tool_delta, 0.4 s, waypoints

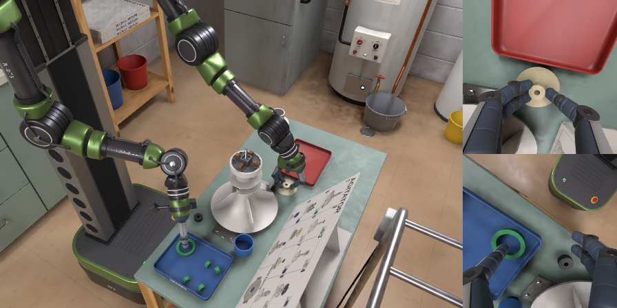R -147 951 617, 0 100 0, -16 0 99, 99, tips 0 -59 145, 12 58 146, -12 58 147. L 192 961 799, 0 100 0, 91 0 -42, 19, tips 0 16 145, 12 -19 146, -12 -20 146. Base. Camera 1722, 0 71 70, 100 0 0

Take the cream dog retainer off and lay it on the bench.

R501478510500500500501t500500501i500500500m500500500 L500500474500500499521t500513500i500491500m500492500 B500500500
